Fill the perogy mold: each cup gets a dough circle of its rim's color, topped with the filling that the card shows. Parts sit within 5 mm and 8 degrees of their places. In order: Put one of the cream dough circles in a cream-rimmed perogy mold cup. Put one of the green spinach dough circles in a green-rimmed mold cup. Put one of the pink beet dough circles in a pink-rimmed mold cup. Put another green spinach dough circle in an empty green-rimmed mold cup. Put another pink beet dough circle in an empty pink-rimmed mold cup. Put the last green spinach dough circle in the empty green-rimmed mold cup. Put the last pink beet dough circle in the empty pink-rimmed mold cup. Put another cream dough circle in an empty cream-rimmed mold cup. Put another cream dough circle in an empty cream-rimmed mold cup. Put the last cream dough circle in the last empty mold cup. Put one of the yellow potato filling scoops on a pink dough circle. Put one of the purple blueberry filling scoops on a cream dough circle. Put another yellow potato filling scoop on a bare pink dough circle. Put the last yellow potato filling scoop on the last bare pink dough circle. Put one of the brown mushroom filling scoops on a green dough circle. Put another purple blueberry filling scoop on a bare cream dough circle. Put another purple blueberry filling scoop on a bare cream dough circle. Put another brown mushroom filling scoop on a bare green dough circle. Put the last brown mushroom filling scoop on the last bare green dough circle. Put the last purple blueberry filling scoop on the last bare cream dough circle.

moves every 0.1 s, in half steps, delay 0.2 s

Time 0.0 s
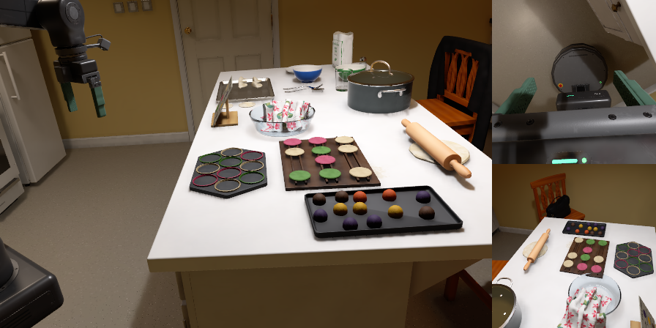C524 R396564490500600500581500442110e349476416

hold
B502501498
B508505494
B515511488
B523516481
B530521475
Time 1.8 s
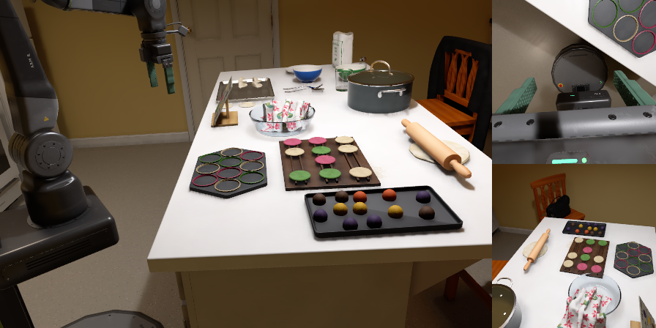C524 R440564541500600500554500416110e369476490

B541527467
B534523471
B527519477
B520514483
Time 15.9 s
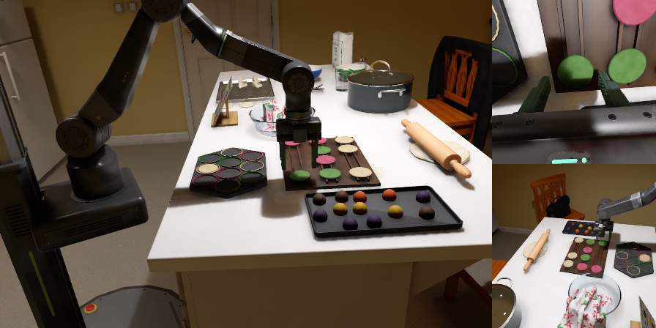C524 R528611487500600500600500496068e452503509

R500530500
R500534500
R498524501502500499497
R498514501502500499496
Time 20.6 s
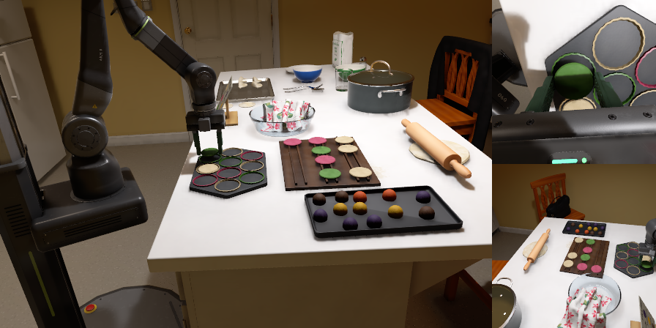C524 R465616530500600500600500496055e412481526

R497504500
hold
R500500500
hold
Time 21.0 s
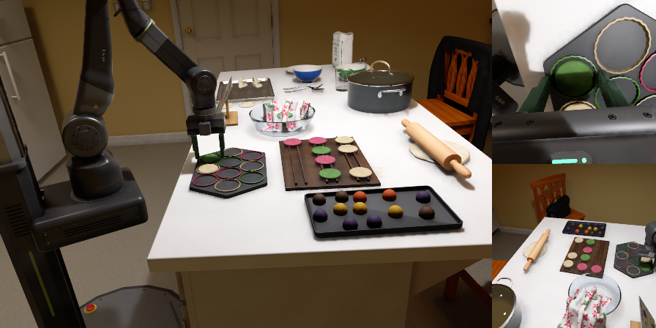C524 R465618530500600500600500496068e414482526

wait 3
R499478498
R504456502
R531444508
R564446516
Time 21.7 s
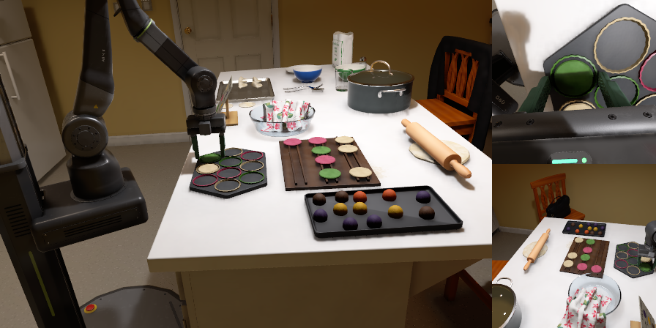C524 R465614530500600500600500496068e410480525

R588460522
R597476525
R599488526
R600492528
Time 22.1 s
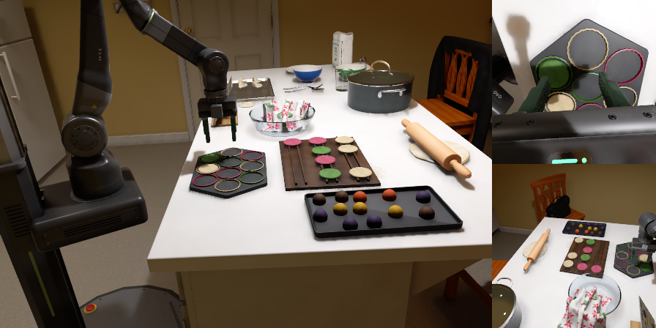C524 R483604534500600500600500496068e415482526

R600496528
R600502525
R600506525
R597510525
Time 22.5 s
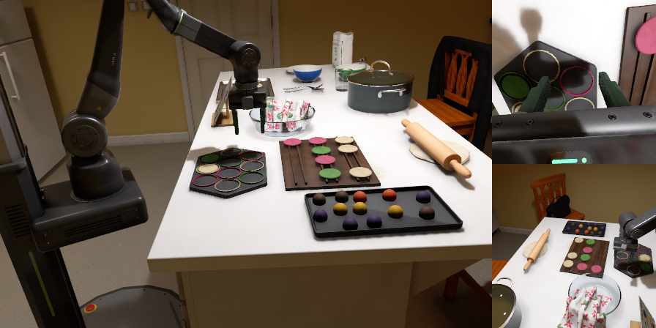C524 R502603540500600500600500496068e431490531

R592516524
R582522522
R558526516
R533524508
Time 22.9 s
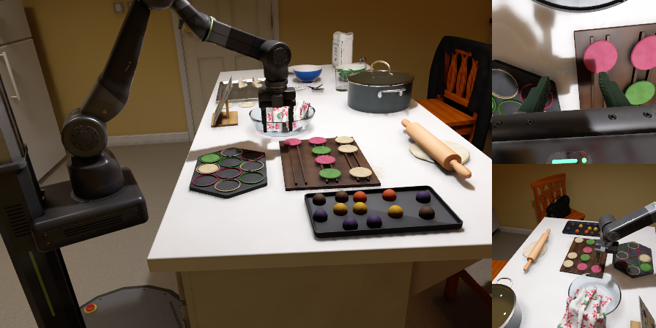C524 R525607546499600500600501496068e446501536

R514514504
hold
hold
hold
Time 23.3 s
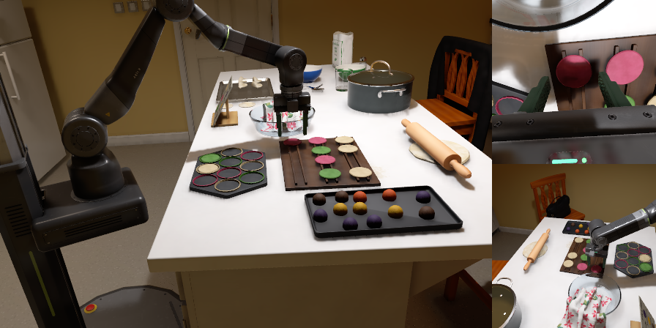C524 R530611547500600500600500496068e451505537

R497498500
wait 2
R496498501
hold
R497498500
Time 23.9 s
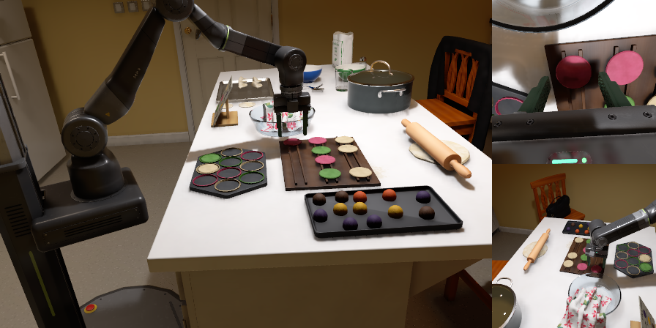C524 R530610547500600500600500496068e451505537

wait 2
R497514500
R496530498
R499534498
R499526498500500500497
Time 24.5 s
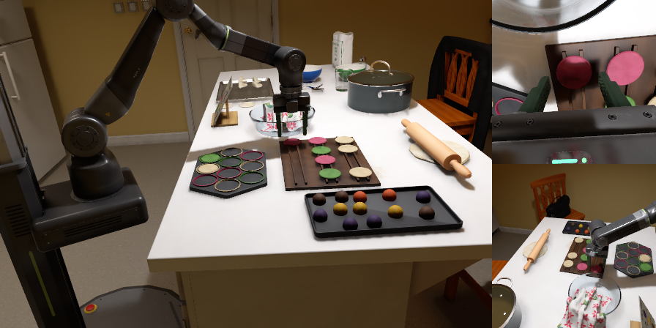C524 R530613547500600500600500496068e452506538

R497514500
R497506500
R498502501499500498496
hold
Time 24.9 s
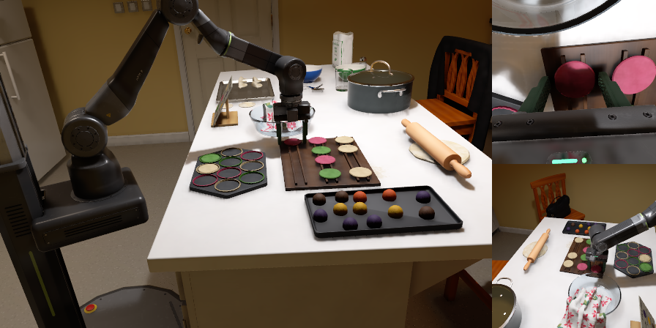C524 R530618547500600500600500496068e453507538

R497498500500500500497
hold
R499498498500500500497
hold
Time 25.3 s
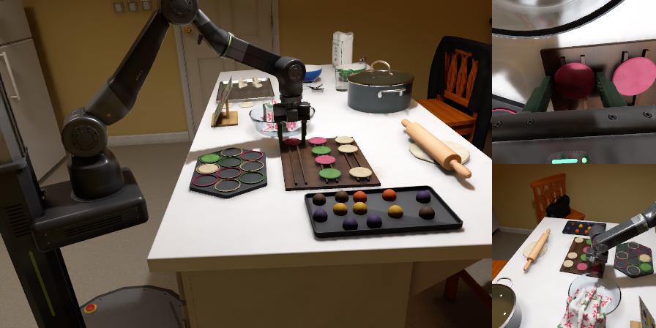C524 R530618547500600500600500496061e453508538

R498498501500500500497
hold
hold
R499498498
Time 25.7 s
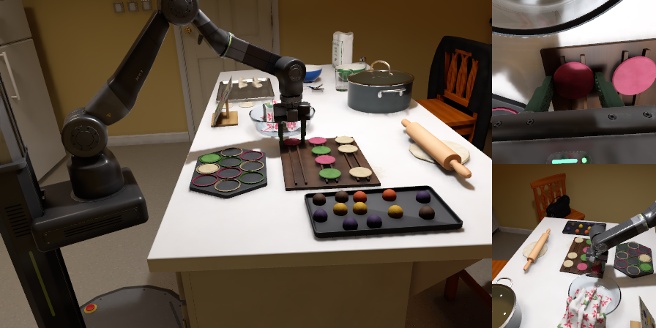C524 R530618547500600500600500496056e453508538

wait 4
R497498500500500500497
R497498500500500500496
R497498500500500500509
hold
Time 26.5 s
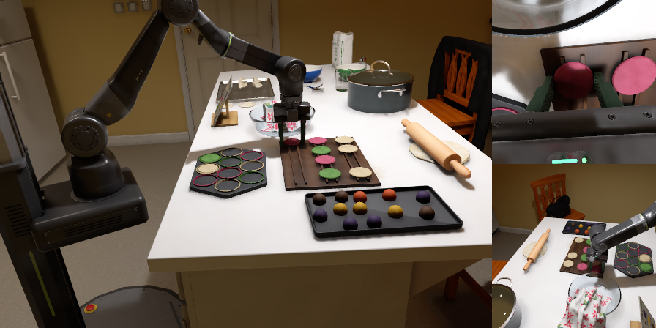C524 R530618547500600500600500496055e453508538

R498498501500500500497
hold
hold
hold
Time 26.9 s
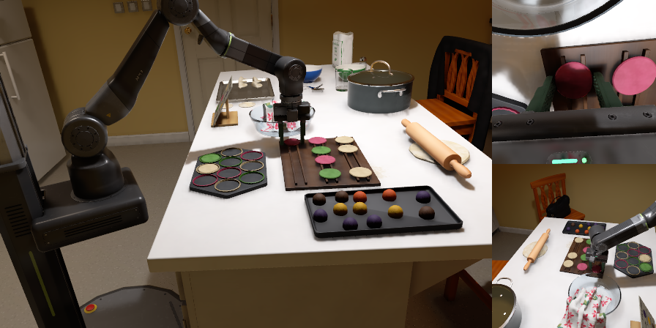C524 R530618547500600500600500496053e453508538

R499500498
hold
hold
R499500498502500499517
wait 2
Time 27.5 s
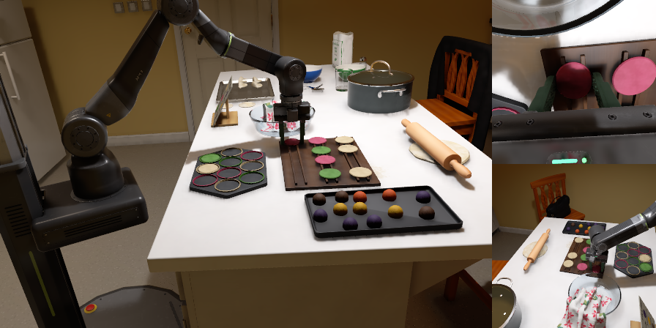C524 R530618547500600500600500496051e453508538

R497498500
hold
hold
hold
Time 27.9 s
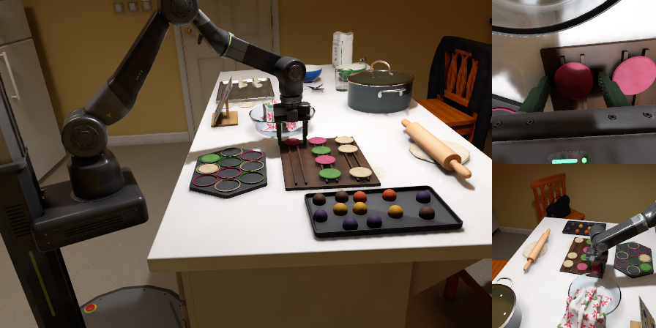C524 R530618547500600501600500496068e453507538

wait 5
R498500501500500500497
R498500501500500500496
R497498500
hold
R499498498
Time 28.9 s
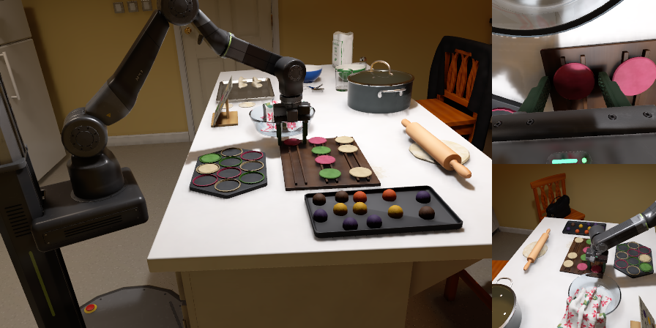C524 R530618547500600500600500496068e453507538

R499498498500500500497
hold
R498498501499500498497
hold
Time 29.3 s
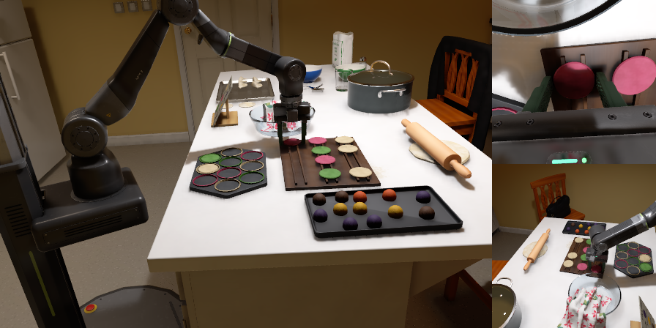C524 R530618547500600500600500496058e453507538

R497500500500500500497
hold
hold
hold
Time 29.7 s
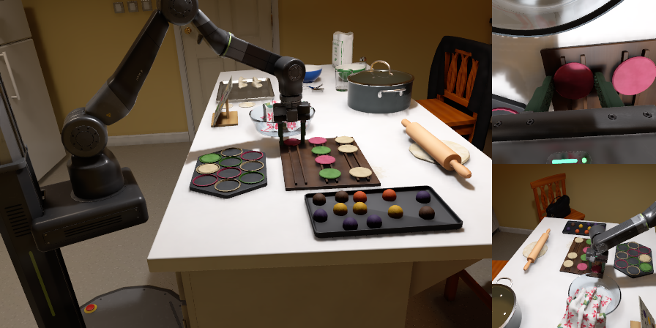C524 R530618547500600500600500496056e453507538

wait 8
R500478500
R495456497
R473442481
R451440461
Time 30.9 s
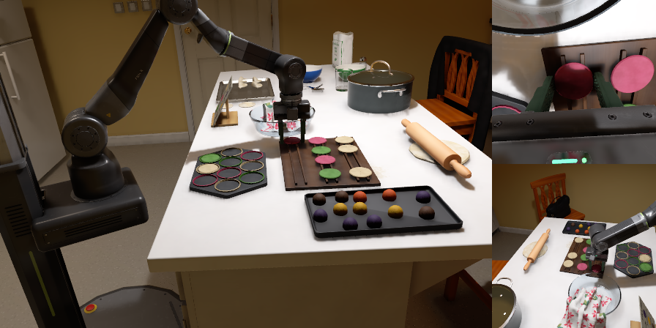C524 R530614547500600500600500496055e451506537

R433452447
R425470440
R423482437
R423486437
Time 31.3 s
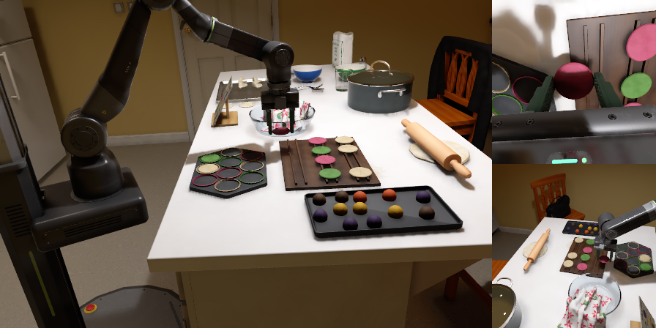C524 R514604535501600500600499496055e439494530

R420490437
R420494437
R420498437
R420500437
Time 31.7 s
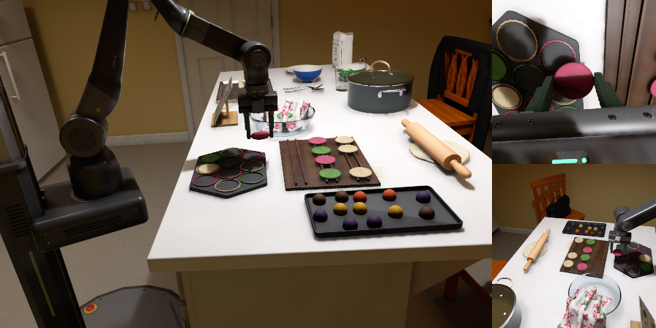C524 R500602522501600500600499496055e426486523

R420502437
R420506437
R421510439
R424516439
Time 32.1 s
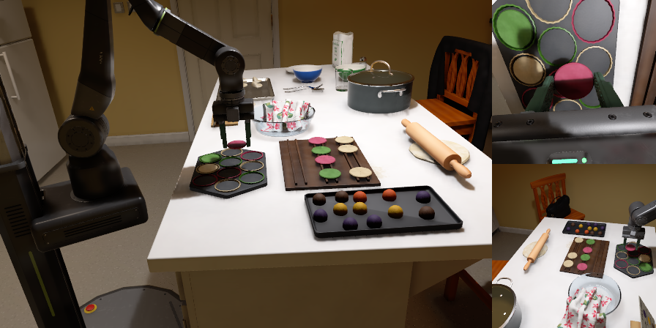C524 R483603508501600500600499496055e415481517

R426522442
R435526448
R454528465
R473526481
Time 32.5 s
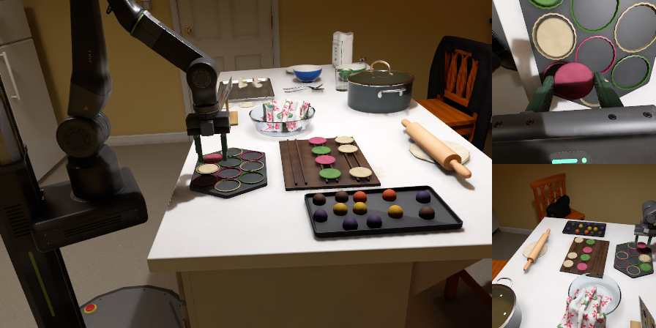C524 R467608495501600500600499496055e408479513

R488516492
hold
R498500501
hold
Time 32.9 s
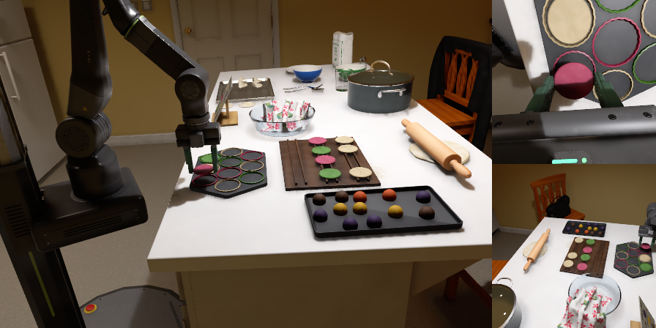C524 R464611493500600500600500496055e410480512

hold
hold
R500500500
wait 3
R501512502
R501526502
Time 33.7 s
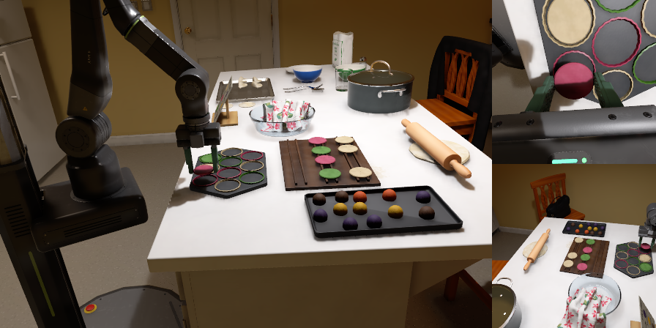C524 R464612493500600500600500496055e410480512

R500528500
R498520501500500500513
R498510501
R498504501
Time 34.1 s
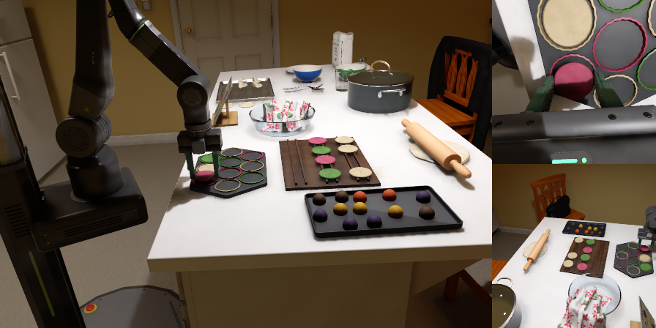C524 R464617493500600500600500496055e416482511

hold
hold
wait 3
R500478500
R504454502
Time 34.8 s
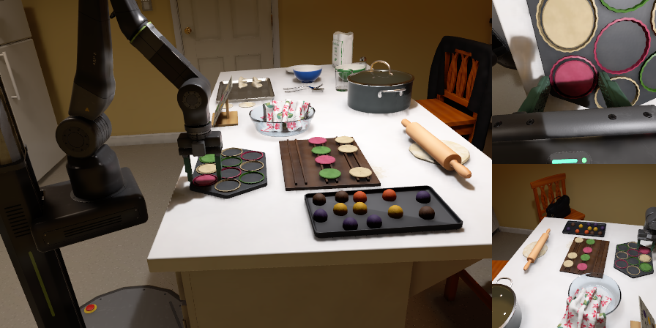C524 R464618493500600500600500496068e416482511

R529440512
R561440525
R584454533
R593470538
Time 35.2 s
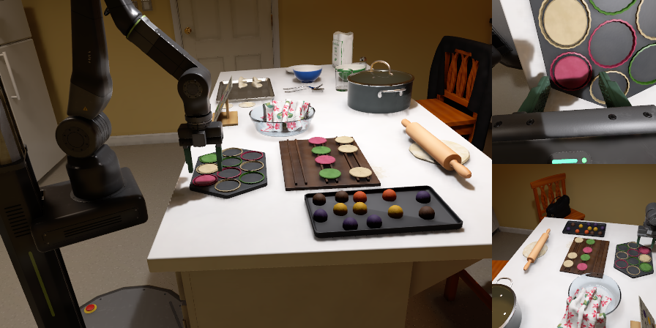C524 R471606495500600500600500496068e410480513

R598482540
R599486539
R599490539
R599494539
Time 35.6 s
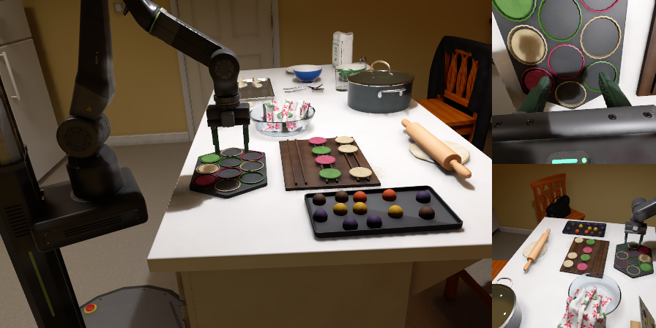C524 R492601504500600500600500496068e422484516

R598498540
R598502540
R598504537
R598506537
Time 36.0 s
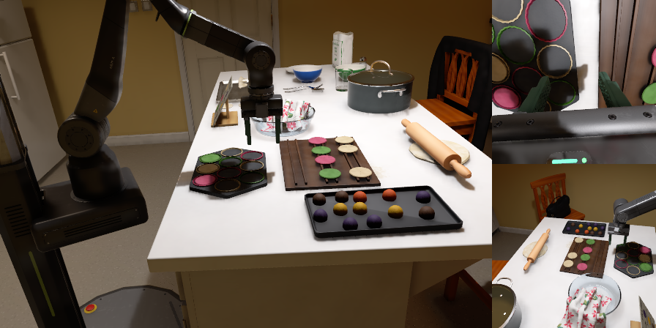C524 R511600512500600500600500496068e437492520

R596510539
R595516540
R589524537
R579530530
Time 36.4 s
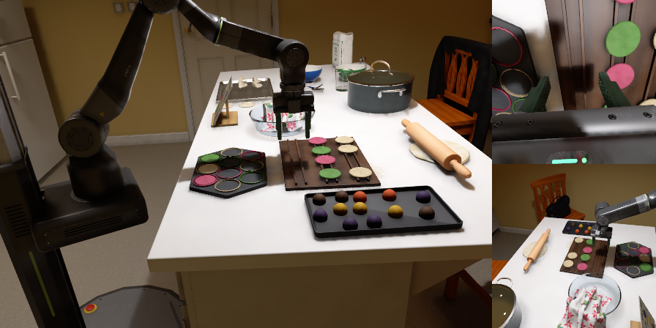C524 R536603521500600500600500496068e453504525

R555530521
R532526512
R511514507
R503504503
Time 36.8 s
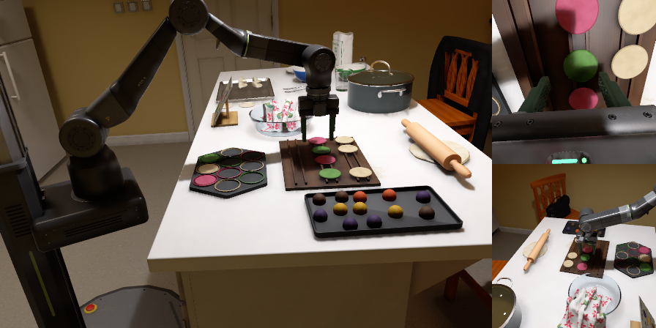C524 R548609526500600500600500496068e463515528

R498498501
hold
hold
hold
hold
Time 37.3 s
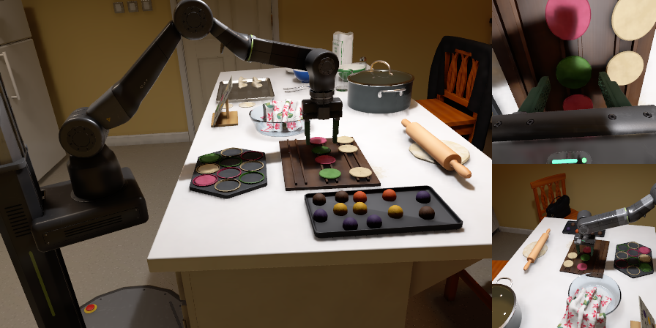C524 R549611527500600500600500496068e464516528

R496496501
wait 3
R499516498
R499532498
R497534500
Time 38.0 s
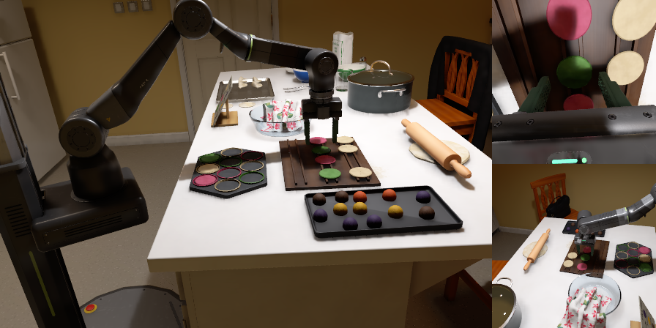C524 R549612527500600500600500496068e464516528

R496524501500500500497
R497514500500500500496
R498506501
hold
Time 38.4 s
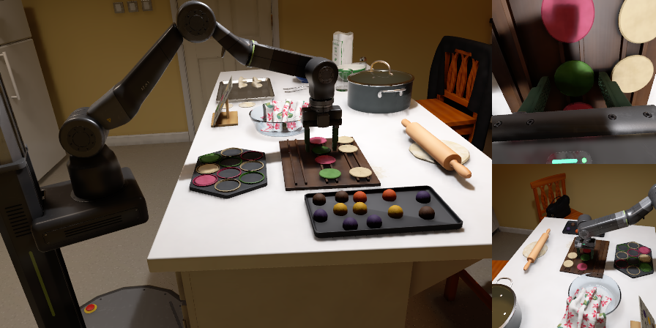C524 R549617527500600500600500496068e466518528

R497498500500500500497
R497498500
R497498500500500500497
hold
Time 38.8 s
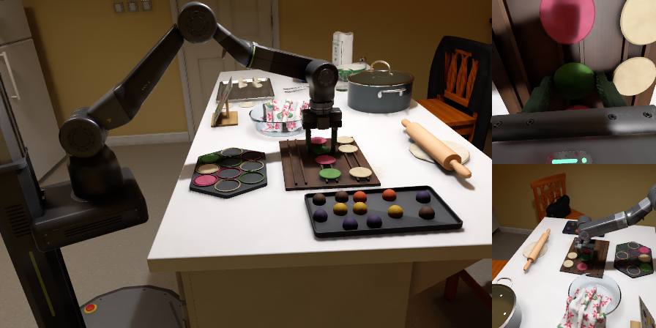C524 R549618526500600500600500496061e466519528

R498498501500500500497
hold
hold
hold
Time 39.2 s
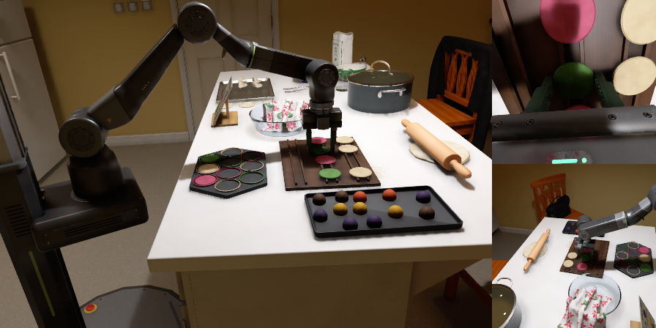C524 R549618527500600500600500496056e466519528

R497476500
R492454499
R461442497
R427446494
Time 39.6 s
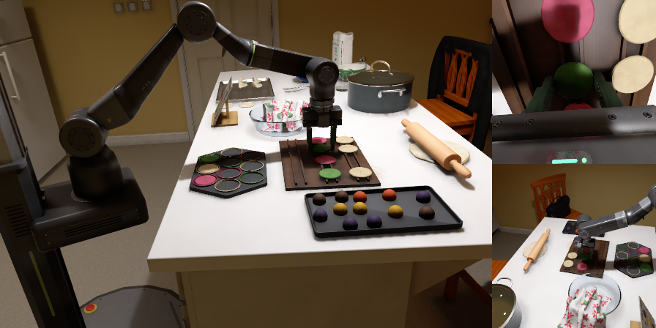C524 R548612526500600500600500496056e464517528

R404458493
R396474492
R393486492
R393492492
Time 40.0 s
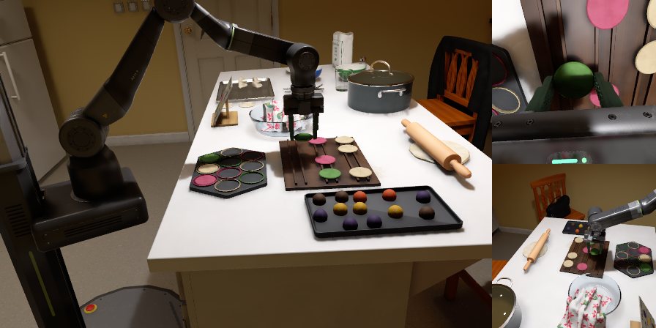C524 R527604525500600500600500496056e449501526

R393496492
R393500492
R392504490
R394510490
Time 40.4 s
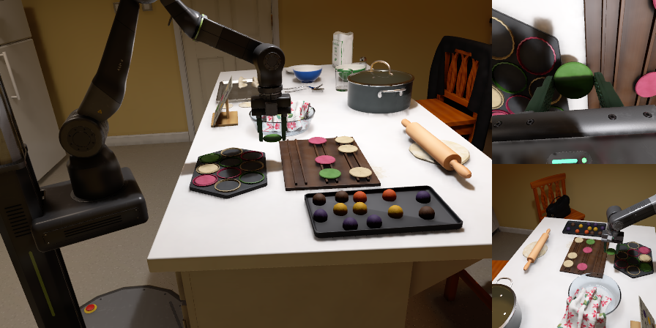C524 R504604522500600500600500496056e433490524

R400516491
R410522493
R435526495
R461524497
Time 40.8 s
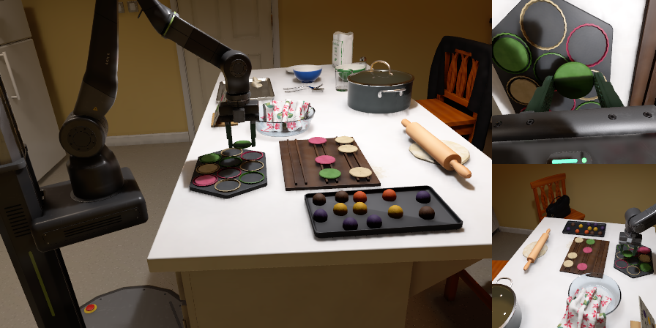C524 R484609520500600500600500496056e420484522

R482516497
R494504500
hold
hold
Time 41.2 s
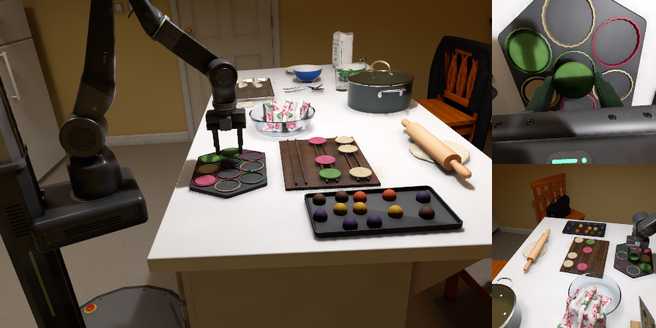C524 R480611520500600500600500496056e419483522

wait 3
R500500500
hold
hold
R497500500
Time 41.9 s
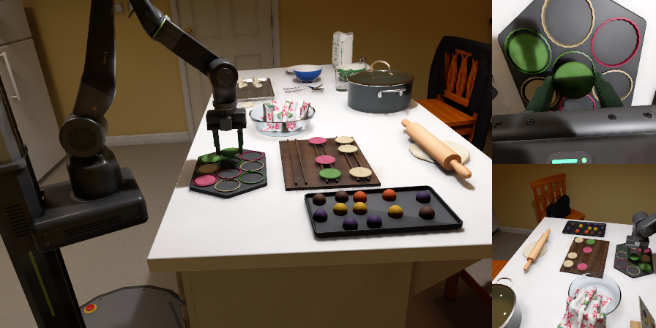C524 R481611520500600500600500496056e420483522

hold
R497506500
R497518500
R498526501
R498524501
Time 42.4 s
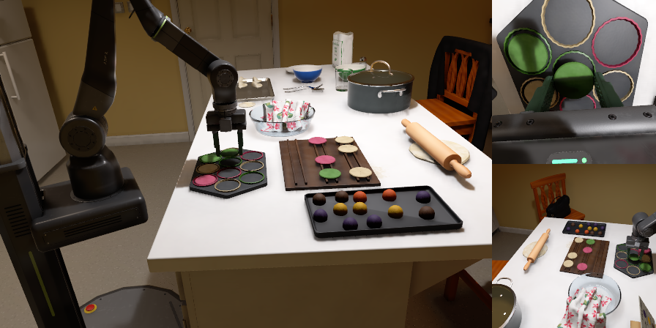C524 R480614520500600500600500496056e421484523

R497516500500500500512
R497508500
hold
hold
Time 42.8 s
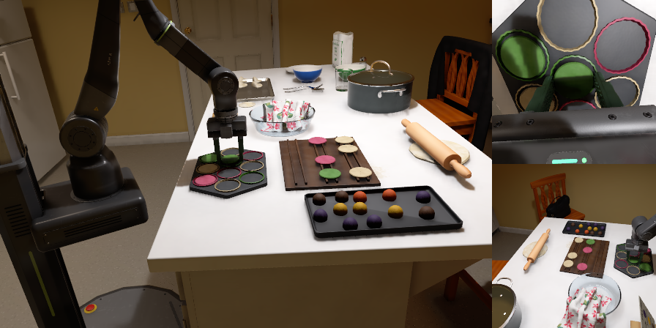C524 R480617520500600500600500496068e424485523

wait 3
R498478501
R504456502
R528444511
R555446521
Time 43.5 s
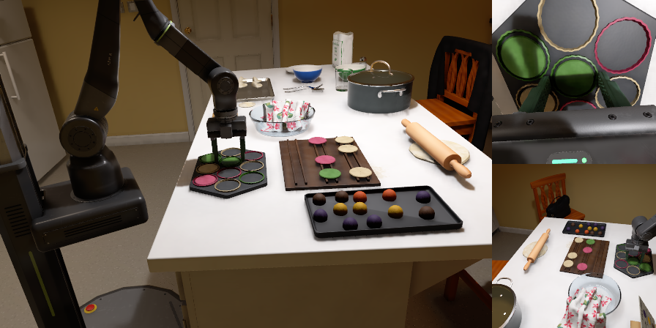C524 R481614520500600500600500496068e421484523

R577458529
R588472532
R592484534
R591490535
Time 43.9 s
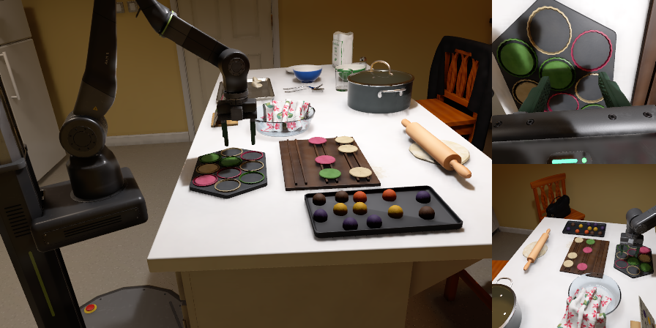C524 R494604525500600500600500496068e425486525

R590494534
R591496533
R592500534500500497500
R591504535
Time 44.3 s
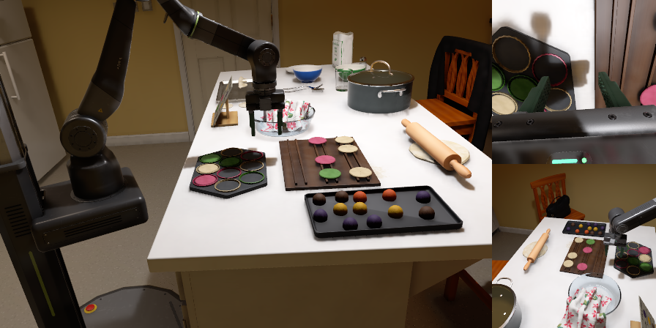C524 R517602534499600500600501496068e439494529

R590508534
R590512534
R585518532
R574524528
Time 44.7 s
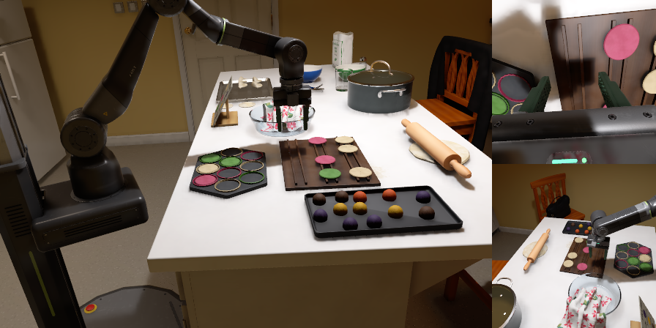C524 R537604542500600500600500496068e453506534

R551526520
R530524511
R512514505
R501504502
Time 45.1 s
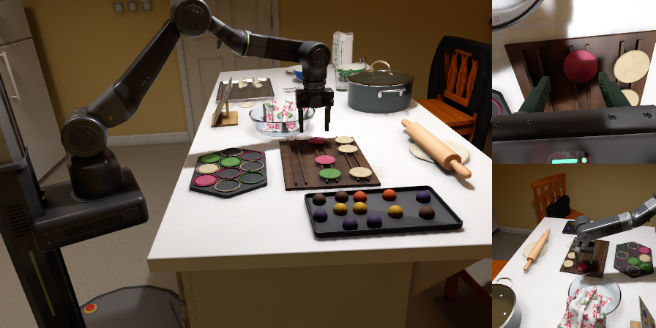C524 R549609546500600500600500496068e463518538

hold
hold
R497516500
R498532501
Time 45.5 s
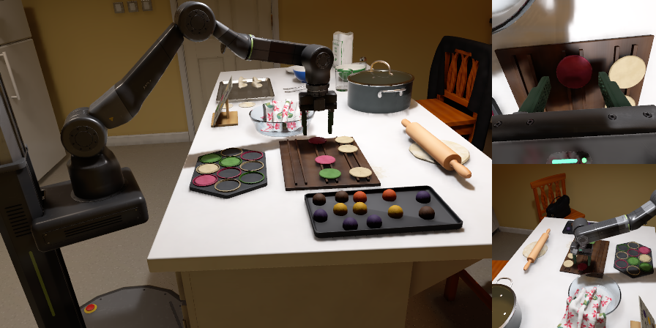C524 R550611547500600500600500496068e463519538

R498534501
R497524500500500500497
R497514500
R497506500
